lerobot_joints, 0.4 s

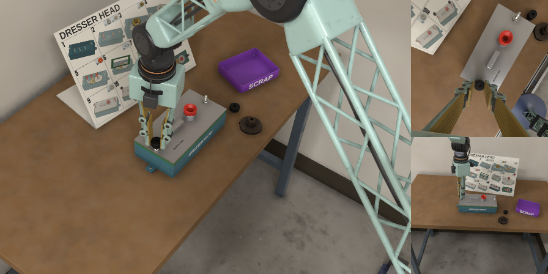R joints 13 45 95 0 40 -125, 833 -193 112, 0 0 -100, -93 -37 0, 28. Torso joints 148. Camera 202 599 1249, 35 -57 -74, -81 -58 7
{"j1.pos": 13.4, "j2.pos": 45.0, "j3.pos": 95.4, "j4.pos": -0.3, "j5.pos": 39.6, "j6.pos": -124.8, "grip.pos": 16, "t1.pos": 148.3}

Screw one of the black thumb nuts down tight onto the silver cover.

{"j1.pos": 13.4, "j2.pos": 45.1, "j3.pos": 95.3, "j4.pos": -0.2, "j5.pos": 39.5, "j6.pos": -116.4, "grip.pos": 10, "t1.pos": 148.2}
